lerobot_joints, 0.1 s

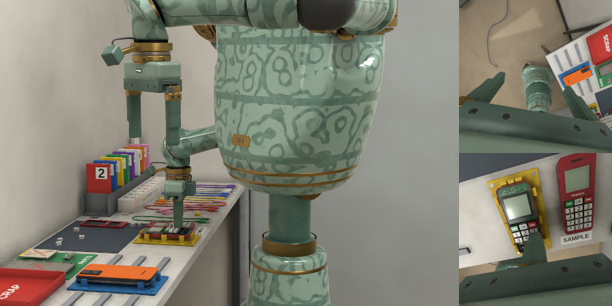R joints -42 -7 25 121 40 -93 50, 82 -341 43, 1 -1 -100, -74 -67 0, 0. L joints 90 34 -89 102 123 -109 103, 441 136 360, 0 0 -100, 0 -100 0, 110. Torso joints 500. Base. Camera 1001 1070 503, -60 -78 -16, -79 61 0
{"right_j1.pos": -42.0, "right_j2.pos": -7.1, "right_j3.pos": 25.2, "right_j4.pos": 121.0, "right_j5.pos": 40.3, "right_j6.pos": -93.4, "right_j7.pos": 49.9, "right_grip.pos": 0, "left_j1.pos": 89.7, "left_j2.pos": 33.7, "left_j3.pos": -89.4, "left_j4.pos": 101.7, "left_j5.pos": 123.5, "left_j6.pos": -109.3, "left_j7.pos": 103.2, "left_grip.pos": 100, "t1.pos": 499.7, "forward.pos": 0.0, "left.pos": 0.0, "turn_left.pos": 0.0}

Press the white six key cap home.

{"right_j1.pos": -41.4, "right_j2.pos": -6.7, "right_j3.pos": 24.9, "right_j4.pos": 118.9, "right_j5.pos": 39.7, "right_j6.pos": -91.9, "right_j7.pos": 49.3, "right_grip.pos": 0, "left_j1.pos": 89.9, "left_j2.pos": 33.4, "left_j3.pos": -89.5, "left_j4.pos": 101.4, "left_j5.pos": 123.7, "left_j6.pos": -109.4, "left_j7.pos": 103.3, "left_grip.pos": 100, "t1.pos": 498.8, "forward.pos": 0.0, "left.pos": -0.1, "turn_left.pos": 0.0}
